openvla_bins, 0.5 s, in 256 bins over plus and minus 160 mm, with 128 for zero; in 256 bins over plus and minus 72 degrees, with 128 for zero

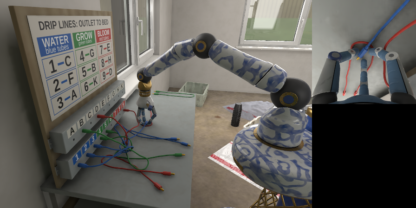R -56 91 1067, 0 92 39, -98 -8 18, 28, tips 0 -22 147, 18 11 146, -20 11 147. Base. Camera 529, 0 -92 -40

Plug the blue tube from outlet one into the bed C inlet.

123 135 112 128 127 128 53 128 128 128 129 128 129 128 128 128 128 128 128
